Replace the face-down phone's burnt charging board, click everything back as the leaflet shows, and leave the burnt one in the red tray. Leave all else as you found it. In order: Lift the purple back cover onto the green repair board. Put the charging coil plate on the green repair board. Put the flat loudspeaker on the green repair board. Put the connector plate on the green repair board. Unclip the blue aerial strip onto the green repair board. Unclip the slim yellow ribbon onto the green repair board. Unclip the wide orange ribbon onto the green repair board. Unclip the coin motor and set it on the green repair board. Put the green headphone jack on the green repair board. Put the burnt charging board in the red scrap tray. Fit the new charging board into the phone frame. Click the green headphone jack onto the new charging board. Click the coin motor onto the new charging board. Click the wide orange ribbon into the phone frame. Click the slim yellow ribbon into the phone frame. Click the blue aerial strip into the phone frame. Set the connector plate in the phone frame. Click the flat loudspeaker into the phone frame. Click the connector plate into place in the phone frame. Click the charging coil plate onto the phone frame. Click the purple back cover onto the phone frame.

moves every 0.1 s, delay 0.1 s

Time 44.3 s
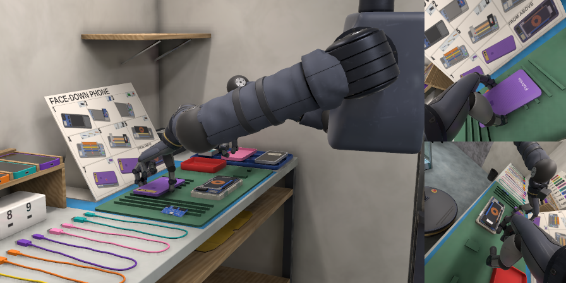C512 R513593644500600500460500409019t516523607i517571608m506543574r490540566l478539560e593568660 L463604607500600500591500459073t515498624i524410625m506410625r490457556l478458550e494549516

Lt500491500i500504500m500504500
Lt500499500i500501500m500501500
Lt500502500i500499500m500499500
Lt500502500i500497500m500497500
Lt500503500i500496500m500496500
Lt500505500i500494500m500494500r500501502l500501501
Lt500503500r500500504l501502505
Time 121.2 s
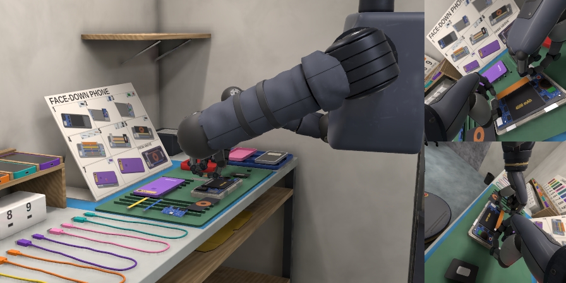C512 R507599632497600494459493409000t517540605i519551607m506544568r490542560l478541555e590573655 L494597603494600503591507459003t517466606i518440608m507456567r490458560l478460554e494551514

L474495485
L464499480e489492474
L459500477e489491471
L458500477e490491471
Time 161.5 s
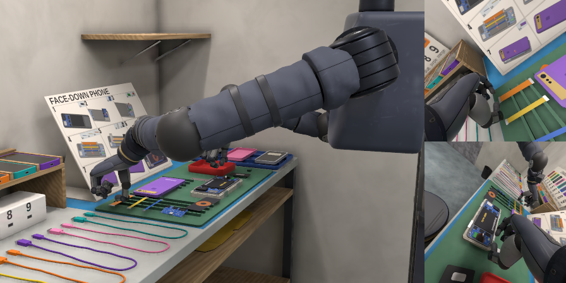C512 R505599630499600498453498412007t517531607i518563608m506544574r490540566l478539559e589573655 L438604572494600503591507460011t517472606i517435608m506456574r490460566l479461559e487545484

R501507498
hold
hold
hold
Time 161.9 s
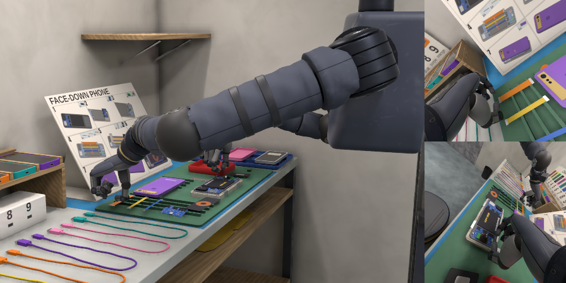C512 R505601629499600498453497412007t517531607i518563608m506544574r490540566l478539559e590573654 L438604572494600503591507460011t517472606i517435608m506456574r490460566l479461559e487545484

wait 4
R501494500
R500488501
R495488505
R490492511
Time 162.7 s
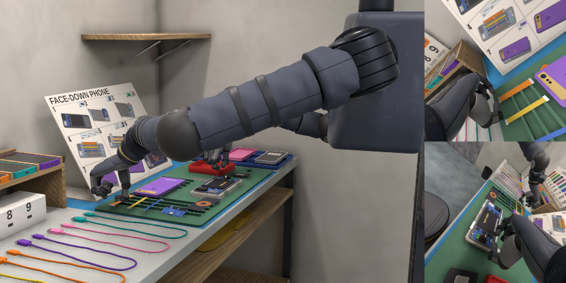C512 R505598630499600498453497412007t517531607i518563608m506544574r490540566l478539559e589573655 L438604572494600503591507460011t517472606i517435608m506456574r490460566l479461559e487545484

R482496521
R474498529
R471500533
R471500533
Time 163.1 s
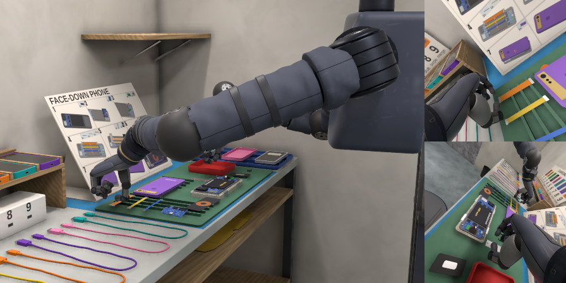C512 R498596638499600498453497412007t517531607i518563608m506544574r490540566l478539559e582570657 L438604572494600503591507460011t517472606i517435608m506456574r490460566l479461559e487545484

R471500533
R471500532
R473504531
R476510527
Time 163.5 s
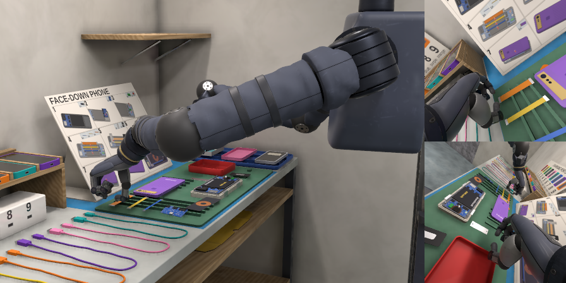C512 R486596652499600497453497412007t517531607i518563608m506544574r490540566l478539559e568565657 L438604572494600503591507460011t517472606i517435608m506456574r490460566l479461559e487545484

R483516520
R489519512
R495518506
R499513502
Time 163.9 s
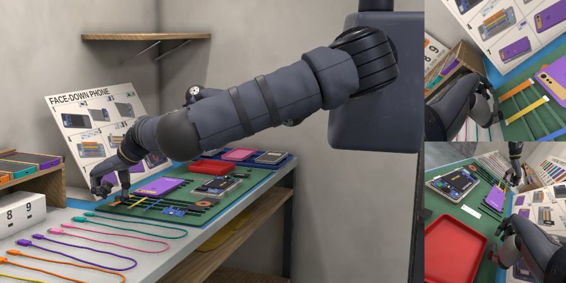C512 R478602661499600497453497412007t517531607i518563608m506544574r490540566l478539559e558560655 L438604572494600503591507460011t517472606i517435608m506456574r490460566l479461559e487545484

R501507500
hold
hold
hold
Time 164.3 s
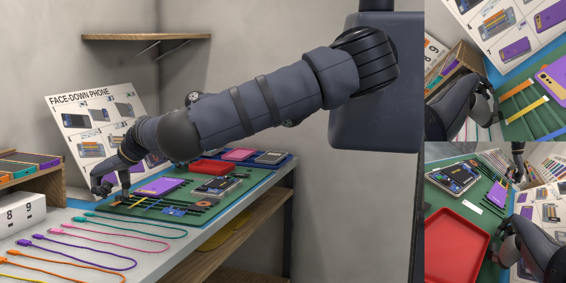C512 R478606661499600498453497412007t517531607i518563608m506544574r490540566l478539559e557561654 L438604572494600503591507460011t517472606i517435608m506456574r490460566l479461559e487545484

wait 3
R503500497
R506500494
R505499495
hold
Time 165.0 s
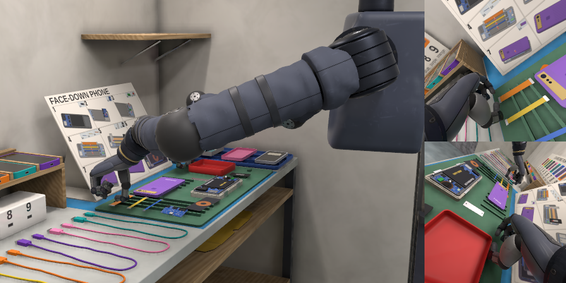C512 R479606660499600498453498412007t517531607i518563608m506544574r490540566l478539559e559562655 L438604572494600503591507460011t517472606i517435608m506456574r490460566l479461559e487545484

hold
hold
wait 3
R501501496
R501503493
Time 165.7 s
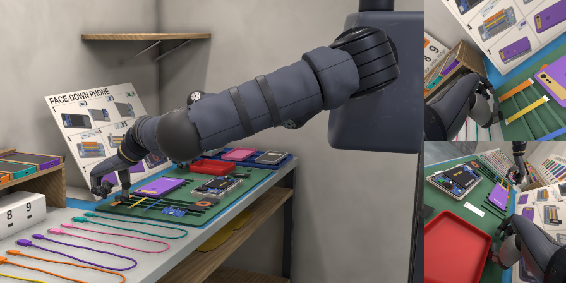C512 R479606660499600498453497412007t517531607i518563608m506544574r490540566l478539559e560562655 L438604572494600503591507460011t517472606i517435608m506456574r490460566l479461559e487545484

R501506495
R501508498
R501508500
R500506500
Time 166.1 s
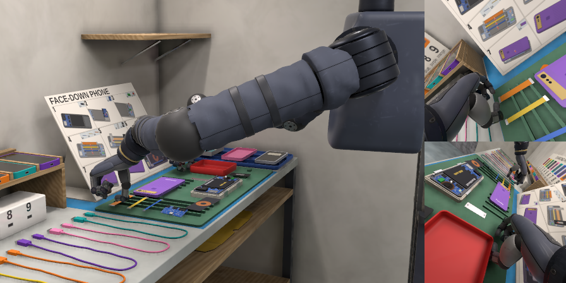C512 R480609658499600498453497412007t517531607i518563608m506544574r490540566l478539559e561564654 L438604572494600503591507460011t517472606i517435608m506456574r490460566l479461559e487545484

R500505500
R500503500
R500503500
hold
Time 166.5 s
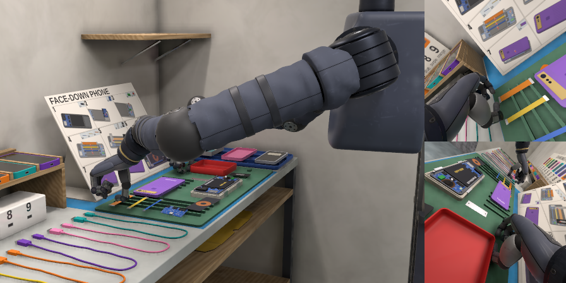C512 R480610658499600498453497412007t517531606i518563608m506544574r490540566l478539559e560564654 L438604572494600503591507460011t517472606i517435608m506456574r490460566l479461559e487545484

hold
R500501500t500505500i500495500
hold
R500500500
Ri500495500
Ri500495500
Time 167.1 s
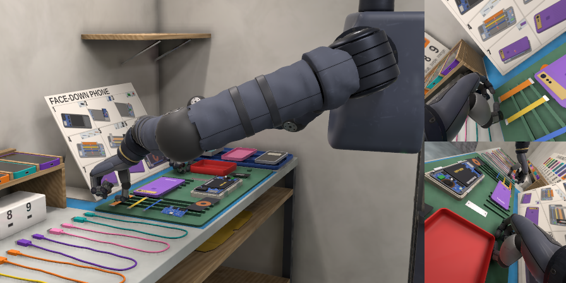C512 R479610658499600498453497412001t517536606i518559608m506544574r490540566l478539559e560564654 L438604572494600503591507460011t517472606i517435608m506456574r490460566l479461559e487546484

Rt500501500i501495500
Rt500502500i501495500
Rt500503500
Rt500503500i500497500
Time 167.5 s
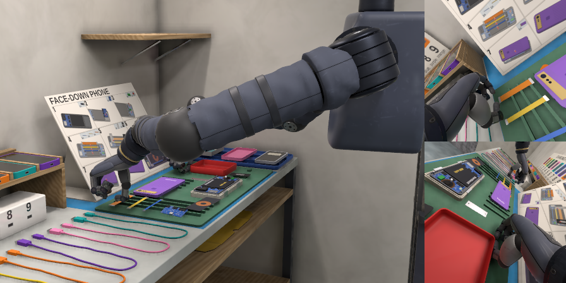C512 R479610658499600498453497412000t517537606i519553608m507544574r490540566l478539559e560564654 L438604572494600503591507460011t517472606i517435608m506456574r490460566l479461559e487545484

Rt500504500
R501499500t500504500
R500498500t500501499i500498499
R500496500t501502498i501496498m500500498r500500498l501500498
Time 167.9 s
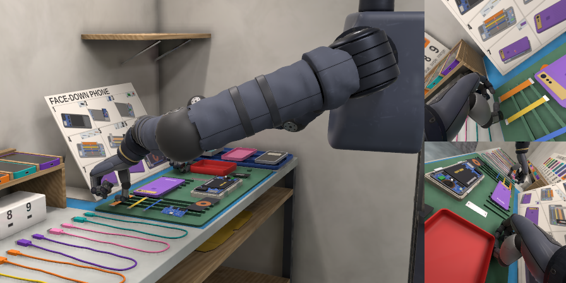C512 R480609658499600498453498412000t517540607i519552609m507544574r490540566l478539559e561564654 L438604572494600503591507460011t517472606i517435608m506456574r490460566l479461559e487545484

R500493500m500500497r500500497l501500497
R500491500m500500497r500500497
R500491500m500500497r500500497l500501498
Rm500500497r500501498
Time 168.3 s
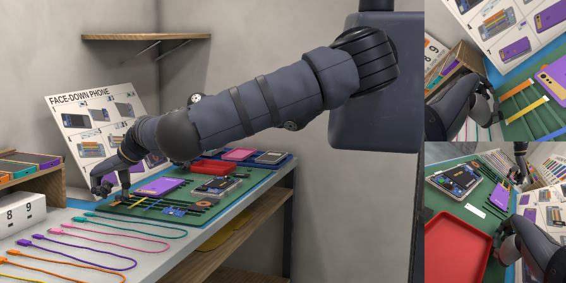C512 R480607658499600498453497412000t518540606i520551608m507544571r490540563l479539557e561563654 L438604572494600503591507460011t517472606i517435608m506456574r490460566l479461559e487545484

R500498500l500501499
hold
Rt500502499i500498499
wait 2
Rr500500499
hold
Ri500499499
hold
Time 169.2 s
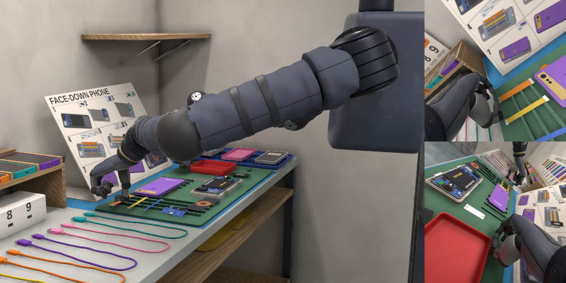C512 R480606658499600498453497412000t517540606i519551608m507544568r490541561l479540555e561563654 L438604572494600503591507460011t517472606i517435608m506456574r490460566l479461559e487545484

R500499499t500501499
R500492500t500498499i500502499m500500501r499500501l500500501
R500486500t500493500i499509500m500499503r500500502l500500502
R500487500t500490500i498513500m500500505r500500502
R501492499t500491501i498511500m500500505r500500502l500500502
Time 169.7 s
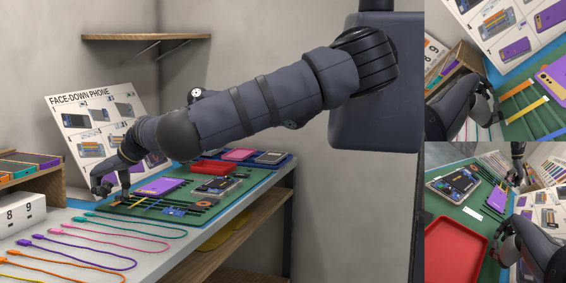C512 R479602658499600498453497412000t517535606i519557608m507543570r490541562l478540557e561562655 L438604572494600503591507460011t517472606i517435608m506456574r490460566l479461559e487545484

R501495501500503500500i499506500m500500502r500500502
R502497503500507500500m499500501r500500502
R503499505500512500500r500500502l500499501
R505499507500517500500
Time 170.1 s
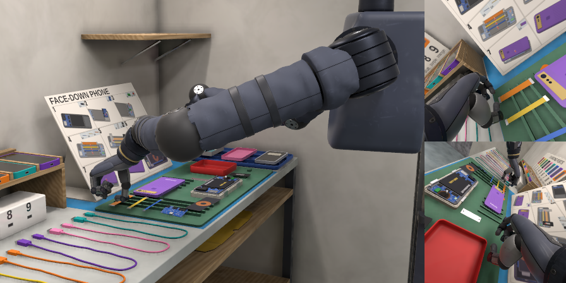C512 R480600659499600498447498415011t517529607i517565608m506543574r490541564l478540558e562563656 L438604572494600503591507460011t517472606i517435608m506456574r490460566l479461559e487545484

R505500507500519500500t500501500r500499501
R505500507500519500500l501500501
R505500507500519500500
R505500507500519500500
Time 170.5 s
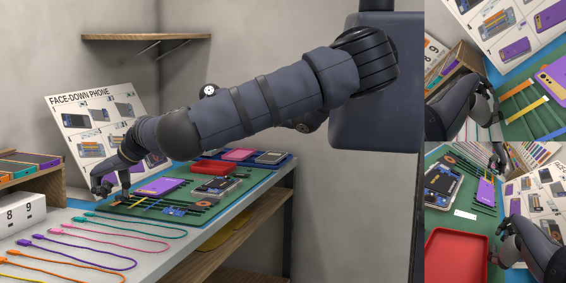C512 R482600662498600498426498433010t517529607i517565608m506543574r490540566l479539559e570566657 L438604572494600503591507460011t517472606i517435608m506456574r490460566l479461559e487545484

R505500507500519500500
R505500507500519501500
R505500507500519501500
R505500507500519500500
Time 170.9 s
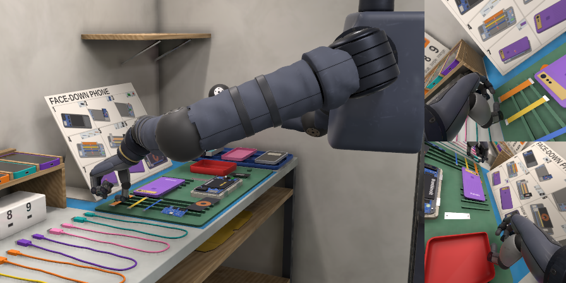C512 R484600665497600499410497456010t517529607i517565608m506543574r490540566l479539560e579568657 L438604572494600503591507460011t517472606i517435608m506456574r490460566l479461559e487545484

R505500507500519500500
R505500507500519500500
R505500507500519500500
R505500507500520500500
